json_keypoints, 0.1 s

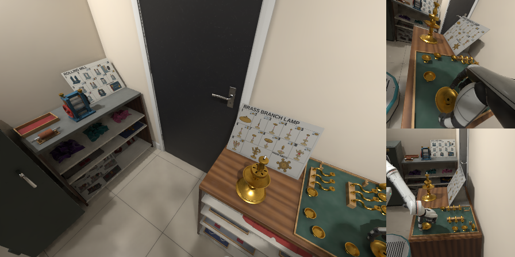R 532 -328 826, -13 12 -98, 63 78 2, 54, tips 21 14 176, 21 115 178, 9 64 90, -14 60 80, -31 60 72. Base. Camera 13 198 1591, 63 40 -66, 53 -85 0
{"arm": {"points": [547.5, -342.7, 944.0, 509.2, -356.6, 825.1, 555.7, -298.8, 826.6], "thumb": [21.2, 13.9, 176.4], "index": [21.2, 114.7, 177.8], "middle": [9.0, 64.1, 89.6], "ring": [-14.4, 60.0, 79.9], "little": [-31.1, 59.5, 72.3]}, "base": [0.0, 0.0, 0.000]}

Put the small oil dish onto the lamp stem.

{"arm": {"points": [550.7, -330.4, 967.7, 517.3, -338.5, 849.1, 554.1, -292.6, 850.2], "thumb": [21.5, 28.1, 175.8], "index": [22.3, 100.6, 176.7], "middle": [9.0, 64.5, 88.8], "ring": [-14.4, 61.5, 79.1], "little": [-30.5, 59.5, 72.1]}}
